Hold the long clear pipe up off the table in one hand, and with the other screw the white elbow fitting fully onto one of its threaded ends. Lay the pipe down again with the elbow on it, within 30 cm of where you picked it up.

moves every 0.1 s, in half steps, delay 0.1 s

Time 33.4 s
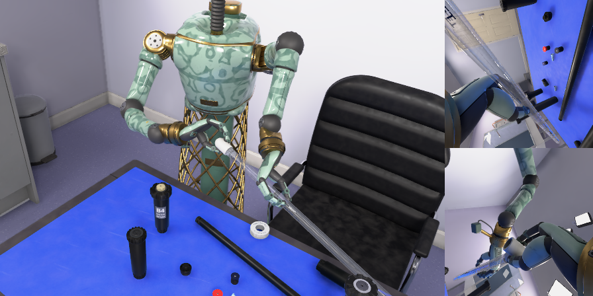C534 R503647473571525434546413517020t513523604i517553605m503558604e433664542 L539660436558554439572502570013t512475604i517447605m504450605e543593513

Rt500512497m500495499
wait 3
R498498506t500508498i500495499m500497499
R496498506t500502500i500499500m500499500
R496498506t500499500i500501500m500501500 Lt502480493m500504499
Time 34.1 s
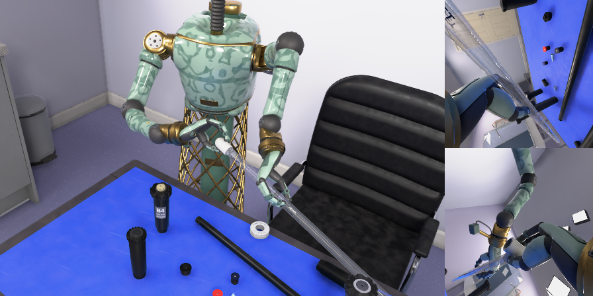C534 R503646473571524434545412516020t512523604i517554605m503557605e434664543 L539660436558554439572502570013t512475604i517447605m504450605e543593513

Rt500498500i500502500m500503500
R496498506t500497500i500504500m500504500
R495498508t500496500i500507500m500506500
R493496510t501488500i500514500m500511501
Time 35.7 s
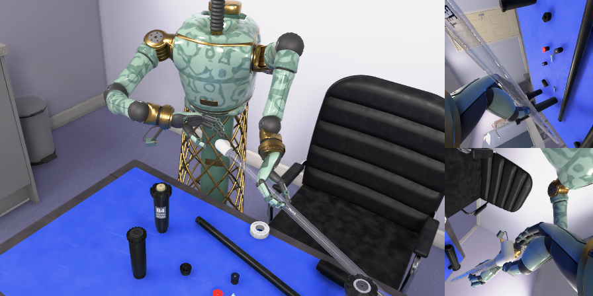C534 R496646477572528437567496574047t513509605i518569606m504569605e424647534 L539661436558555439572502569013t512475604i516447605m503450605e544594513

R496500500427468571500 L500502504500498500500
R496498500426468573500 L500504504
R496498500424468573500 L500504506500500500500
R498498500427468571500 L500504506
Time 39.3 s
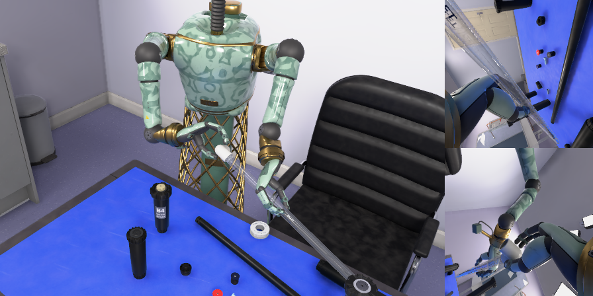C534 R502651474570531435554418519035t513515605i517562606m504563605e451609524 L539667437557558442571501571013t512475604i516447605m503450605e544597511

R506502498t500505500i500494500m500495500
Rt500505500i500494500m500495500
Rt500505500i500494500m500495500
Rt500505500i500494500
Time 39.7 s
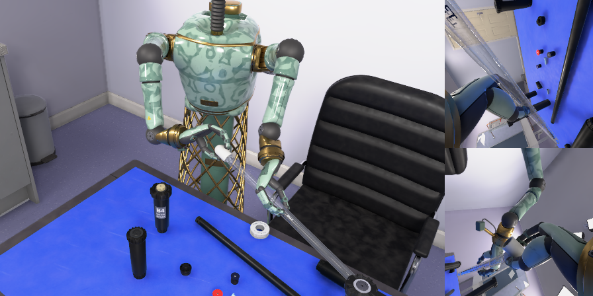C534 R503652473569532435556420520023t513520605i517555606m504557606e452610524 L539667437557558442571501571013t512475604i516447605m503450605e544597511

Rt500502499i500498499m500499499
Rt500509498i500495498m500498499
Rt501515496i500492497m500496498
Rt501518495i500489497m500494498
Rt501512497i500493498m500495498
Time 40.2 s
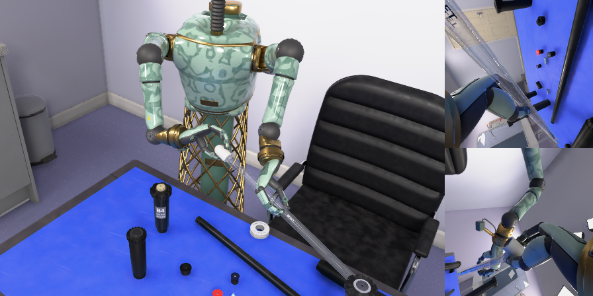C534 R503652473569532435556420520020t513522605i518553605m504556605e452610524 L539667437557558442571501571013t513475604i516447605m503450605e544597511

hold
R498500504502500498500
R498500504511506489500
R498498504524512478500
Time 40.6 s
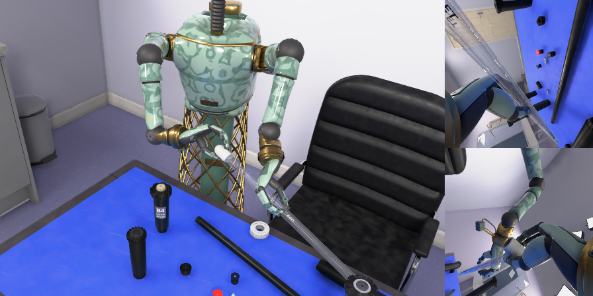C534 R503652473569532435555418518020t513522605i518552605m504556605e452610524 L539667437557558442571501571013t513475604i516447605m503450605e544597511

R500496504537518465500
R500496504550522454500
R500496506560528442500i499493498
R498496504569532435500t502514496i499492497
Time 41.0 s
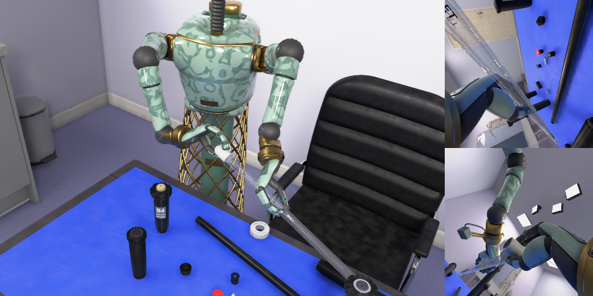C534 R504651473569532435528405483020t513522604i518552605m504556605e449612523 L539667437557558442571501571013t512475604i516447605m503450605e544597511

R498496502571532433500t502515496i499491497m500494498
R498496502571532433500t502516495i499490497
R498496502571532433500
R496496502571534433500
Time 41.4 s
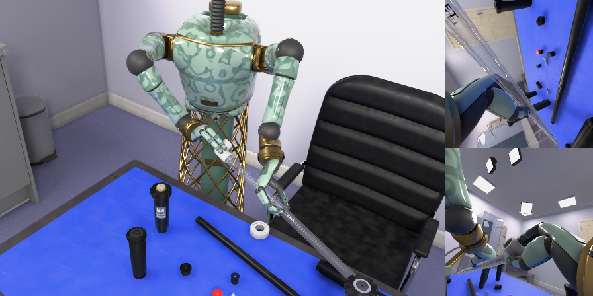C534 R504650473569532435472429436019t513522604i518552605m504556605e445614523 L539667437557558442571501571013t512475604i516447605m503450605e544597511

R496498502573534433500
R496498502571532433500
R496500502571532433500
R494500500571532433500
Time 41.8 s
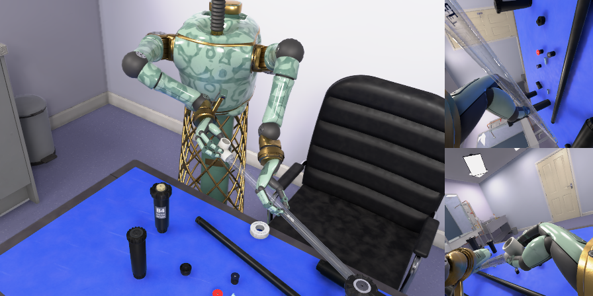C534 R503650472569532435432495426019t513523604i517552605m504556605e441616523 L539667437557558442571501570013t512475604i516447605m503450605e544597511

R494500502571534433500
R494500502573534433500
R496502502573532433500e486524501
R496502504571532431500
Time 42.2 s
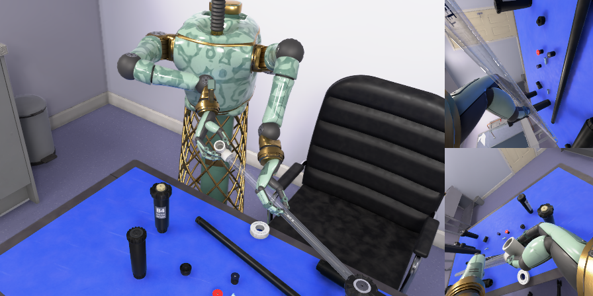C534 R503650471569532435434564462019t513523604i517552605m504556605e438618524 L539667437557558442571501570013t512475604i516447605m503450605e544597511

R496504504571532433500
R496504504571532433500
R498504506571534433500
R498502506571532433500
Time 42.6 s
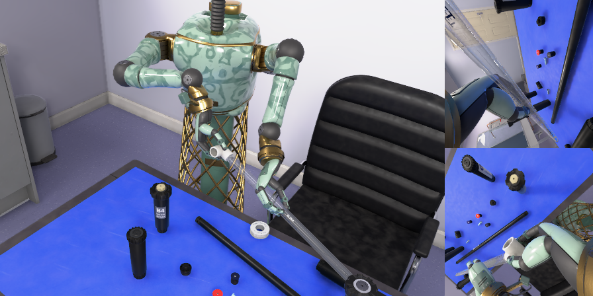C534 R502651471569532435476595520019t513523604i517552605m504556605e435624524 L539667437557558442571501570013t512475604i516447605m503450605e544597511

R498502506571532433500
R499504508573532433500e502548506
R499502508573532433500e505554508 L500500504500498500500
R499502508571532437500 L500502504500500502500
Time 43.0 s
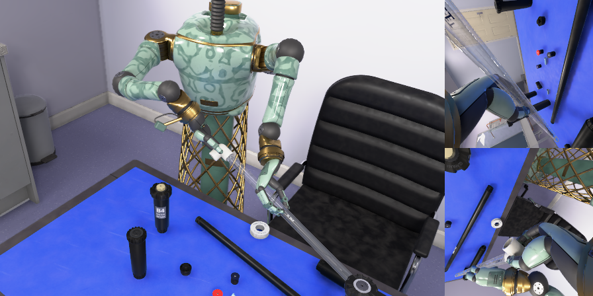C534 R502652472569532435532567567019t513523604i517552605m504556605e433632525 L539667437557558442571501571013t512475604i516447605m503450605e544597511

R499500508558528450500 L498504504500500502500
R500498506541520467500 L498506506502500502500
R500498506523510484500t502513496i500491497 L498504506502500502500
R500498506508504497500t501510498i500493498m500495499 L498504506502500502500
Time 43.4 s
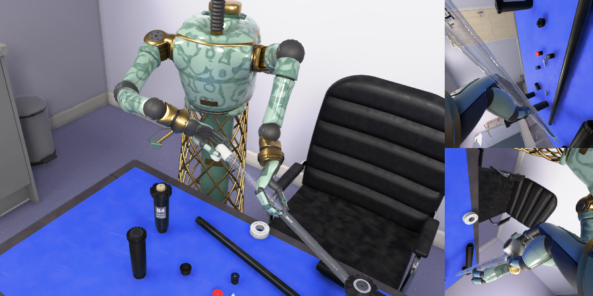C534 R502652472568534435561522576019t513523604i517552605m504556605e433641528 L539668438556561443571501571013t512475604i516447605m503450605e544597511

R498498506502500502500 L500504504
L500502504
R500498504500500502500t501512497m500495498 L500502504500500500500
Rt501514496i499492497m500494498
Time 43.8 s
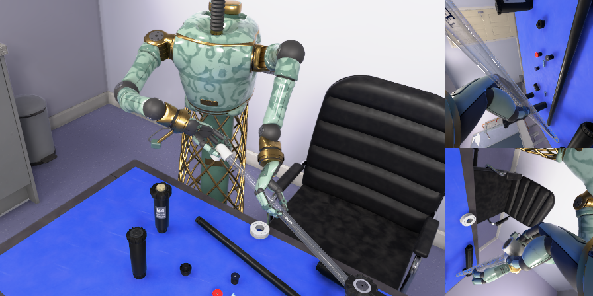C534 R503652472568536436561521577020t513522604i518552605m504556606e433641527 L539669438555562444570501571013t512475604i516448605m503450605e545598511

Rt501515496i499491497
Rt501516495i499490496m500494498
Lt502484495i500512496m500503498
L500502504t501495499i501504499m500501500
L498500506t500501500i500499500m500499500
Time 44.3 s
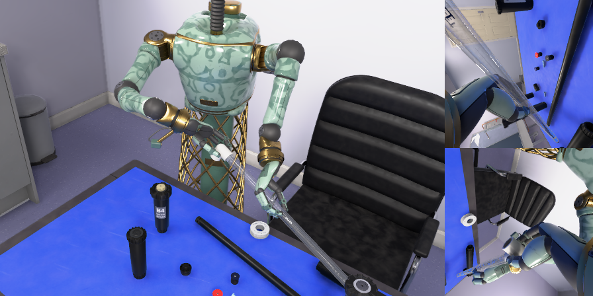C534 R503652472568536436561521576019t513523604i517552605m503556605e433640527 L539669438555562444570501571014t512475604i517447605m503450605e545598511

Lt500502500i499498500m500498500
Lt500503500i499497500m500496500
R498500504 Lt500504500i499496500m500495500
L500500504500502502500t501509500i500491500m500488500
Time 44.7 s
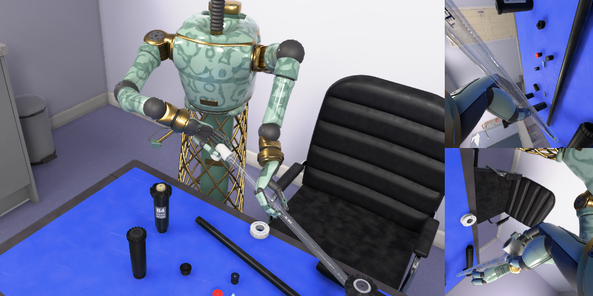C534 R502652472568536436561521576019t514523604i517552605m503556605e433641527 L538669438555562444570501571020t511478605i516444605m503447605e544598511

L500498504503502508500t501507500i501493500
L502498502507500517500t501504500
Rt500512497i500492497 L504496500512502531500
Rt499510497i500493498m500495498 L506496500517502543500i501499500
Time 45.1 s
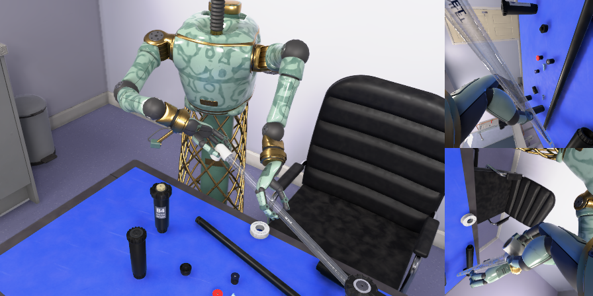C534 R502652472568536436561521576019t514523604i517552605m503556605e433641527 L538669438548570447571505571036t512485605i517437606m503437605e548597511

L510498499522502554500
L510498499526502560500
L510498497526502562500
L510500497526504562500
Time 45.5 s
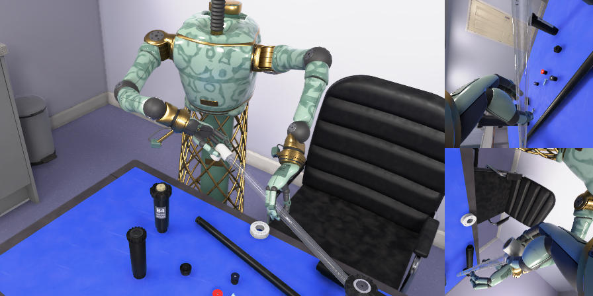C534 R503652472568536436561521576019t513522604i518552605m503556605e433641527 L539670437513591461566521572036t513485605i518436606m503436605e564602514

L510502499524504556500
L506502500521502548500
L502500504513502535500
L502498506508502525500
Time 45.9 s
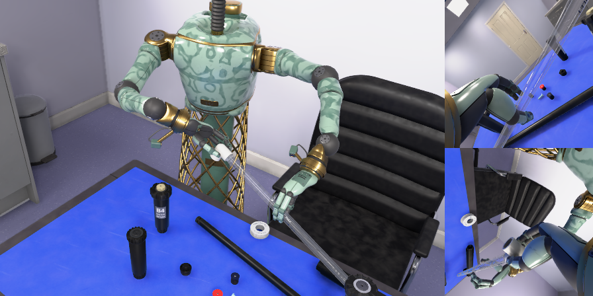C534 R503652472568537436561521576019t513522604i518552605m503556605e433641527 L541671437475594478557533576036t513485605i518436606m503436605e570615513

L500498506505500512500
R500498506
hold
hold
hold
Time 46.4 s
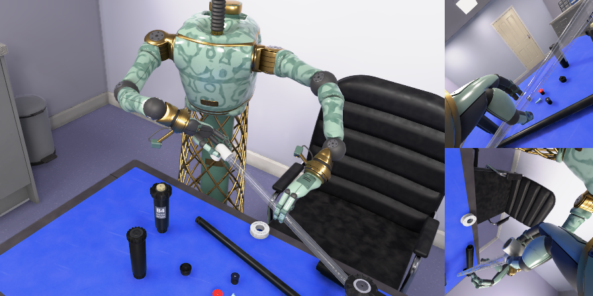C534 R503652472568536436561521576020t513522604i518552605m503556605e433641527 L541670437467593481554535577036t513485605i518436606m503436605e570618513

hold
L493498508
hold
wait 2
L497494510t500494500i500506500m500505500
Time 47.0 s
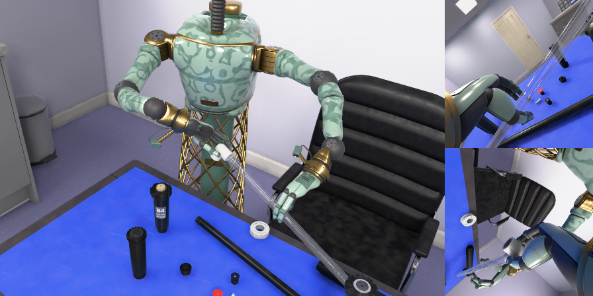C534 R503652472568536436561521576020t513522604i518552605m503556605e433641527 L540670437468593481554535577036t513485605i518436606m503436605e570618513

L497490512500500502500
Li500506500m500505500
Lt500495500i500506500m500505500
L498496506t500495500i500506500m500505500
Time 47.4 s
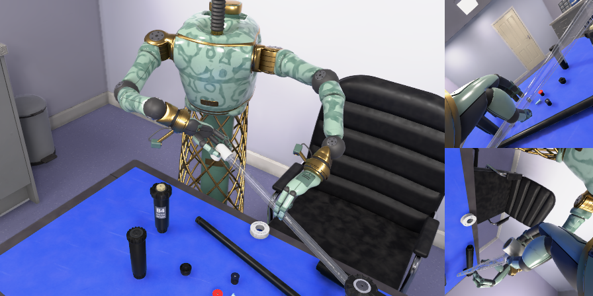C534 R503652472568536436561521576020t513522604i518552605m503556605e433641527 L540669438467592481554535577026t513480605i518442606m503441605e571617513

Lt500495500i500506500m500505500
Lt500495500i500501500m500505500
Lt500498499i500503499m501500500
Lt501484495i499512496m501504498
Lt503471487i499521491m501509495
Lt505463480i499527487m500513494
